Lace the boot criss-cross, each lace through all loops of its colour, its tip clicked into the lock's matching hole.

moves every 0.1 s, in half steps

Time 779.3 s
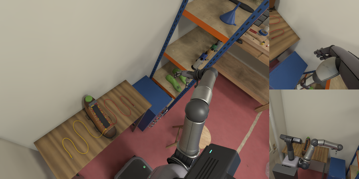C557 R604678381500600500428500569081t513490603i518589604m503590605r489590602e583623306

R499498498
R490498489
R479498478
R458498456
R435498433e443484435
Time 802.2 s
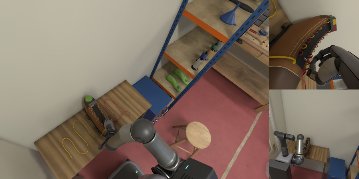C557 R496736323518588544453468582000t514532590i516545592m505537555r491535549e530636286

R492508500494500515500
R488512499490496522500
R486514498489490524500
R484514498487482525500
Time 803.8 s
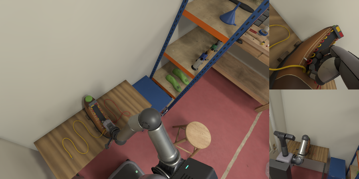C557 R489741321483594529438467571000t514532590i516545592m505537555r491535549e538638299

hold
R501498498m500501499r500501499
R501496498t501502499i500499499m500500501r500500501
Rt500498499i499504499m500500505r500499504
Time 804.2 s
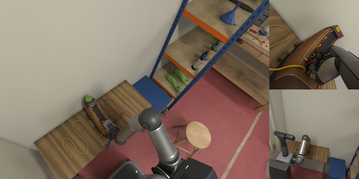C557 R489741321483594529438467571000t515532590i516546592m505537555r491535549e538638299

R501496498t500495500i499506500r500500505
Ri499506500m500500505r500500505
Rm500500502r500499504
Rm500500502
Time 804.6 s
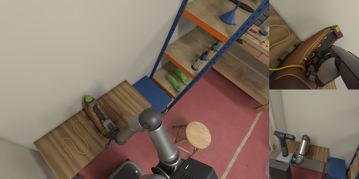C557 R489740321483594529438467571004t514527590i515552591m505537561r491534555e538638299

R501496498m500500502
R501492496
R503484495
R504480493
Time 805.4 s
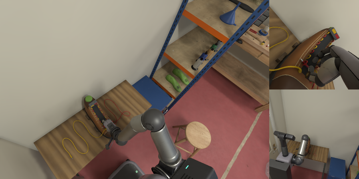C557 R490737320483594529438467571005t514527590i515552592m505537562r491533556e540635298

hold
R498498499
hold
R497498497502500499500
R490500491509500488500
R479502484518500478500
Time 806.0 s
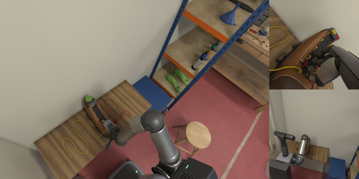C557 R490737320485594531438467571005t514527590i515552592m505537562r491533556e539635297

R474510483524500471500
R472516482527500470500
R480524490520502479500
R490524499512500487500
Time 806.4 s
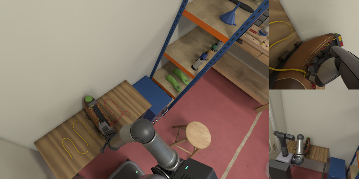C557 R486739318499591542433468567005t514527590i515552591m505537562r491533556e529636287

R497518503
R501510504
hold
hold
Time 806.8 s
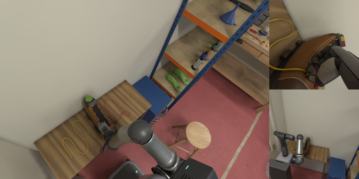C557 R486741319500590543432468566005t514527590i515552591m505537562r491533556e527638286

hold
hold
Rt500505500i500495500
hold
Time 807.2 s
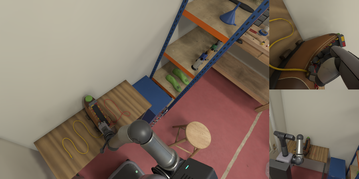C557 R486741319500590543432468566002t514529590i515550592m505537562r491533556e527638286

hold
Rt501503500i501495500
Rt501503500i501495500
Ri501495500
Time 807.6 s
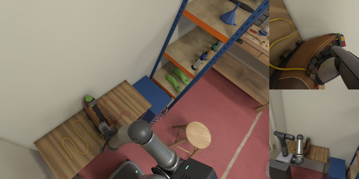C557 R486741319500590543432468566000t514532591i516545592m505537562r491533556e527638286

Rt500499499i500499499
Rt500503498i500496498m500500499r500500499
Rt501505498i501495497m500500497r500500497
Rt501505498
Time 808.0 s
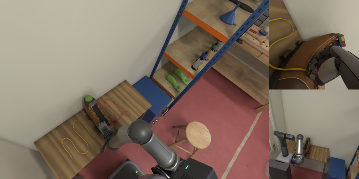C557 R486741319500590543432468566000t514531591i516545592m505537560r491533554e527638286

Rm500500497
Rm500500497r500500498
Rr500500498
hold
Rm500500497r500500498
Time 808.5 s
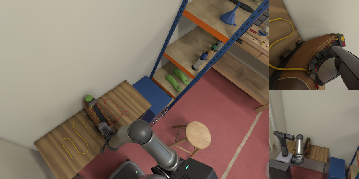C557 R486741319500590543432468566000t514531591i517545592m506537557r492533551e527638286

hold
hold
R493502494497498503500m500501499r500501499
R488502491492498508500
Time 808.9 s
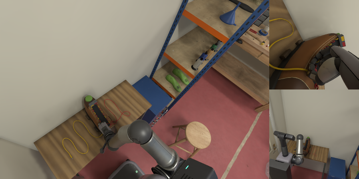C557 R486741319500590543432468566000t514531591i517545592m506537554r491534550e527638286

R479504484489496511500
R474506481486494513500
R471508478t501503499i500496498r500501499
R471508476494496507500i500497498m500499501r500501500
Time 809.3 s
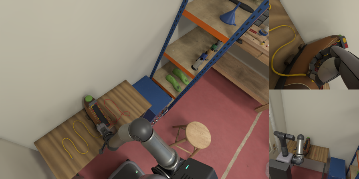C557 R482742316493592538433468567000t515531591i517545592m505538554r491535549e528639288

R473508478497498503500m500499502r500500501
R476506481
R483504487m500500502
R492502492
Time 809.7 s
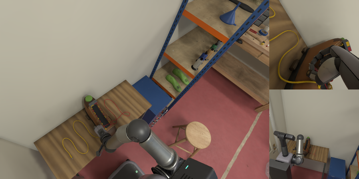C557 R479743313492593536433468567000t515531591i516545592m505537556r492535550e526641287

hold
hold
hold
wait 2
R491502481494500498500
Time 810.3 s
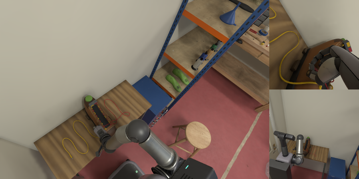C557 R478743313492593536433468567000t515531591i516545592m506537557r492535550e526641287

R482508458487500494500e501506511
R465516422475498491500e498514516
R452524392466498487500e489520510
R442528370459496485500e480528505
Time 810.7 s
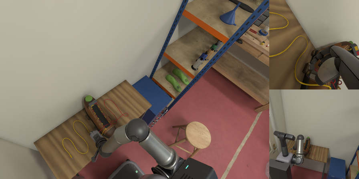C557 R473746301496597525431480570000t515531591i516545592m506537557r492535550e525642289

R441534364457496484500e477542515
R467542400459496489500t500504498e486546529
R500552452469498494500i500496498e498544545
R530556504477498500500t500505498m500500499
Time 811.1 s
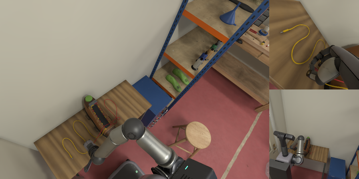C557 R469753287502600505429498571000t514531591i516545592m506537557r492535550e522648291

R544554528485498502500r500500499
R538548529493500504500t501503498i501497498
R524540519r500500501
R511528507m500500501r500500501
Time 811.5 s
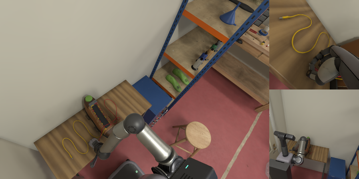C557 R474760290500600500429500570000t514531591i516545592m506537556r492535550e524653298

hold
hold
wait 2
Rt500503499i500498499
Rt500501500i500499500
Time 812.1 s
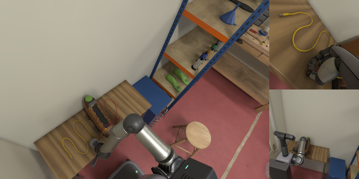C557 R474762291500600500429500571000t514531591i516545592m506537557r492535550e523655299

Rt500499500i500501500
Rt500497500i500502500
Rt500496500i500504500
Rt500496500i499507500m500500502r500500502
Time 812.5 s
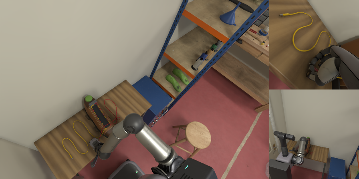C557 R474762291500600500429500571000t514529591i516547592m506537557r492535550e523655299

Rt500498500m500500504r500499503
Rr500499504
Rm500500503
Rr500500502
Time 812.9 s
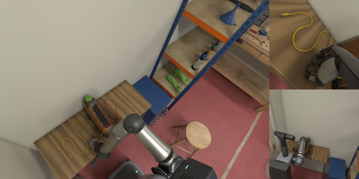C557 R474762291500600500429500570005t514527591i515552592m506537562r492534555e523655299

hold
Rr500500501
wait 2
Rm500500501
hold
R502496501
R505488505
R511480511
R520480520
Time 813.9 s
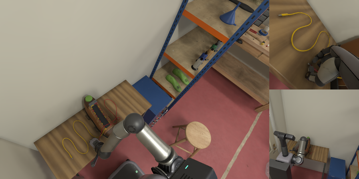C557 R475761291500600500429500571005t514527591i515552592m506537563r492534555e524654299

R527484524
R523490521
hold
hold
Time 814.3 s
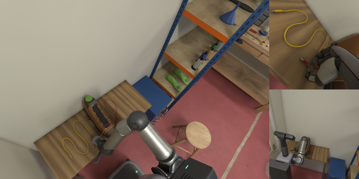C557 R478759295500600500429500570005t514527591i515552592m506537563r492534555e528652301

hold
hold
R496504499500488500500
R494512500500478500500
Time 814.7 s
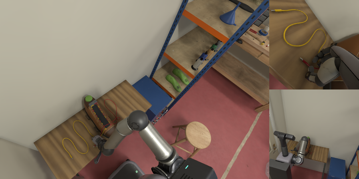C557 R478759295500600500427500569005t514527591i515552592m506537563r492534555e528652302

R494518500500476500500
R496522499500482500500
R499518498
hold
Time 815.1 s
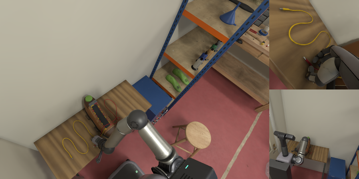C557 R477762295500600500421500562005t514527591i515552592m506537563r492534555e528654303

R499504498500498500500
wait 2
Ri499500500
R501500498t500504500i500495500
Rt500505500
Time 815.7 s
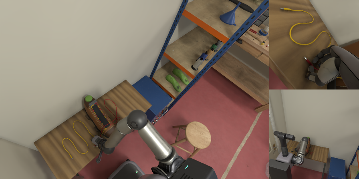C557 R477762295500600500421500561002t514528591i515550592m506537563r492534555e528654303

Ri500495500
Rt500503500i500495500
Rt500503500i500495500
Rt500504500i500498500
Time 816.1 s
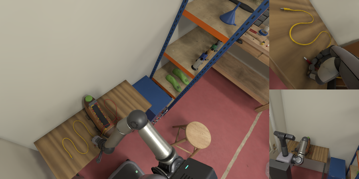C557 R477762295500600500421500561000t514532591i516545592m506537563r492534555e528654303

Rt501502498i501497498m500500499
Rt501505497i501495497m500500497r500500498
Rt501504497
Rm500500497r500500497
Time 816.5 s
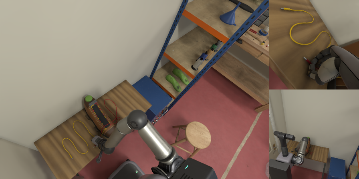C557 R477762295500600500421500561000t515532590i516545592m506537560r492534554e528654303

Rm500500497
Rr500500498
Rm500500497r500500498
hold
Rm500500497r500500498
R500496500
R500480500
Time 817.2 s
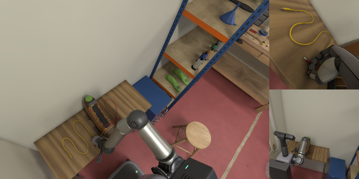C557 R477762295500600500421500561000t515532590i516545592m506537555r492534550e528654303

R500454500r500501499
R499412498
R499374498501502502500e555398465
R496342499504502509500
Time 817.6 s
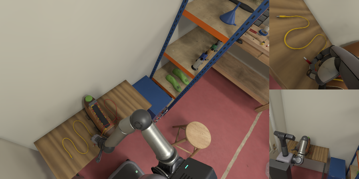C557 R477752295500600500421500561000t515532590i516545592m506537554r492535549e531646301

R492324498508504517500
R488316499512508526500
R484314498516510533500
R484314500517512536500e601420446
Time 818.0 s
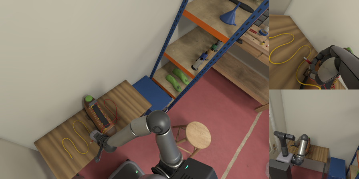C557 R475725296489599506424488564000t515532590i516545592m506537554r492535549e545628293

R482314499519510538500e604446476
R482312499519510538500e602474515
R482314499519512538500e593500548
R483314502520512541500e578520564
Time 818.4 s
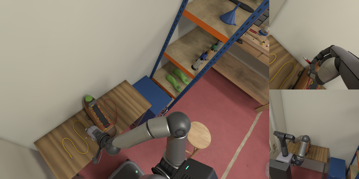C557 R472697296470594516432467565000t515532590i516545592m506537554r492535549e561622292

R485314502522514541500e560528562
R491312502524514544500e547520542
R496312499525516544500e534514526
R505312495529516547500e525508515
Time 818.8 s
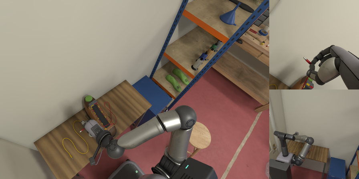C557 R469668297452583529446446565000t515532590i516545592m506537554r492535549e570625299

R512314493532518550500e516504509
R519316491535520553500e511498499
R523318490537522554500e501498496
R526320488539522554500e496496493
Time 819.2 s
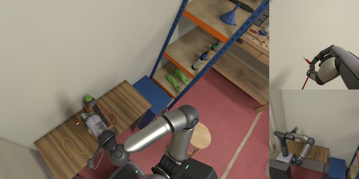C557 R471639296437561547470424557000t515532590i516545592m506537554r492535549e572625300

R528320489539522554500e490494491
R528320489539522556500e491486481
R528320489541522556500e485486477
R528320489541522556500e480486476
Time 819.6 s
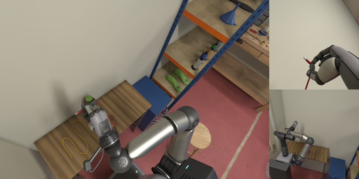C557 R475611296430531565500409542000t515532590i516545592m506537554r492535549e571624298

R526322488541522555500e477484469
R525322490541522555500e473482462
R525322490541522555500e461486467
R523322490541522556500e454488465
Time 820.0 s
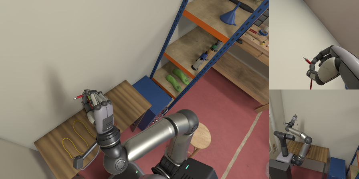C557 R480583295434496575530407522000t515532590i516545592m506537554r492535549e567621293

R523322492541522556500e445490456
R520328493541522555500e440490447
R519338493538522550500e435492441
R517366490533518540500e438496446
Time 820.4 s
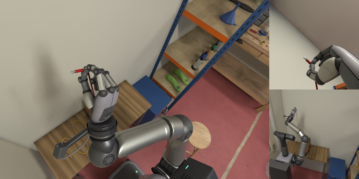C557 R484555294449464578557418499000t515532590i516545592m506537554r492535549e558620286

R513400491525514530500
R506440493518508517500
R501468496
hold
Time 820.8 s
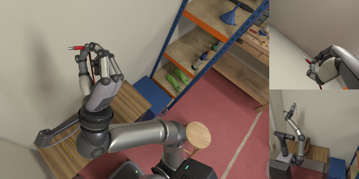C557 R486542294460450577566426487000t515532590i516545592m506537554r492535549e552620280

hold
hold
hold
hold
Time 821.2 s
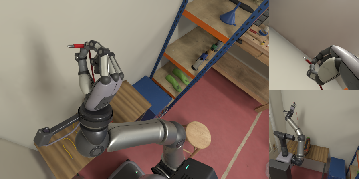C557 R486542294460449576567427486000t515532590i516545592m506537554r492535549e552620280

hold
R498500499
hold
hold
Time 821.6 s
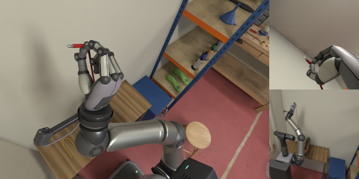C557 R486542294460449576567427486000t515532590i516545592m506537554r492535549e552620280

hold
hold
hold
hold
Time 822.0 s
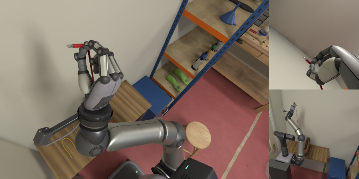C557 R486542294460449576567427486000t515532590i516545592m506537554r492535549e551620280

hold
hold
hold
hold
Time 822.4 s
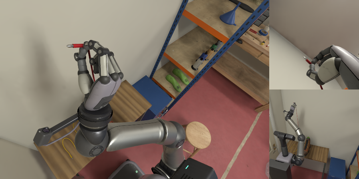C557 R486542294460449576567427486000t515532590i516545592m506537554r492535549e551620280

hold
hold
hold
hold
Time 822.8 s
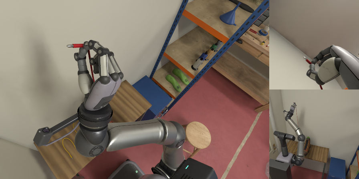C557 R486542294460449576567427486000t515532590i516545592m506537554r492535549e551620280

hold
hold
hold
hold
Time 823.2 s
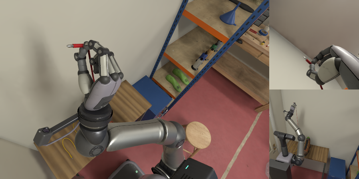C557 R486542294460449576567427486000t515532590i516545592m506537554r492535549e551620280

hold
hold
hold
hold
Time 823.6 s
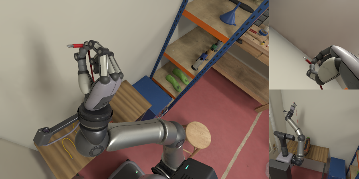C557 R486542294460449576567427486000t515532590i516545592m506537554r492535549e551620280

hold
hold
hold
hold
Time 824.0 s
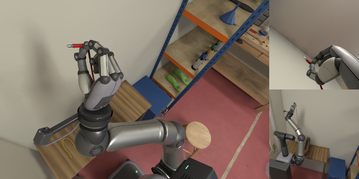C557 R486542294460449576567427486000t515532590i516545592m506537554r492535549e551620280

R495518497495498495500
R491542495491496487500
R483580493482492474500
R480614490475490462500
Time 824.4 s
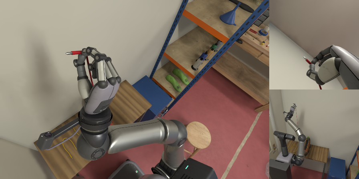C557 R485547293456454577563423490000t515532590i516545592m506537554r492535549e554620282

R474644489470486450500
R470662488465486445500e545508549
R466670487464484441500e533514548
R464674486462484440500
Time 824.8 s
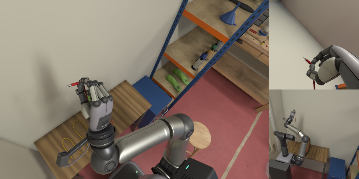C557 R480570292441481579541409508000t515532590i516545592m506537554r492535549e561620289

R462676486463484438500
R464676488460484440500
R464676488460484440500
R461676490460484440500e482526537
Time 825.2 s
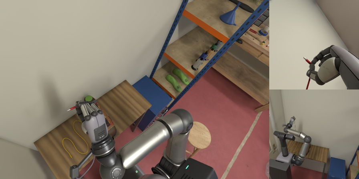C557 R474598290434516573509405529000t515532590i516545592m506537554r492535549e563623295

R461676490463484438500e476530537
R459676491463484438500e467532537
R459676491462484440500e464534534
R459676489462484440500e458538532
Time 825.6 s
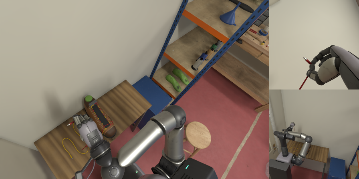C557 R468626289439550562477414546000t515532590i516545592m506537554r492535549e559628300

R461676490460488442500e451542528
R465678491457494445500e442544524
R473678493451510450500e432546515
R483680493447528457500e420548505
